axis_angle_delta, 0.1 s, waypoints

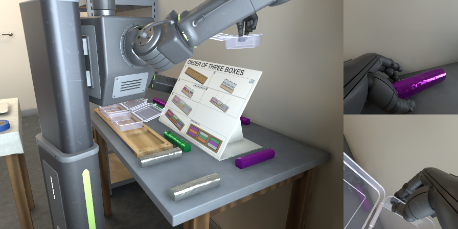R 480 -202 354, 0 0 -100, 96 27 0, 0, tips 12 33 104, 20 41 105, 4 43 105, -9 36 47, -19 35 42. L 591 -89 21, -24 -75 -61, -90 40 -14, 47, tips 13 -15 105, 20 -84 106, 5 -65 105, -8 -34 55, -17 -33 50. Base. Camera -368 -714 391, 66 68 -32, 72 -70 -1

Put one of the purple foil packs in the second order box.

right position: 0.0 0.1 0.0; rotation: -0.46 0.89 0.02 0.1; thumb: 0.5 2.8 -1.5; index: -0.5 -1.6 -0.8; middle: 0.0 -1.0 -0.6; ring: 0.0 0.0 0.0; little: 0.1 -0.1 0.1
left position: 0.3 -0.3 0.0; rotation: -0.94 -0.22 0.24 0.6; gripper: 3.9; thumb: 0.0 -0.5 0.0; index: 0.0 0.1 0.0; middle: 0.0 0.8 0.0; ring: 0.0 0.0 0.0; little: 0.0 0.0 0.0
base: 0.0 0.0 0.1
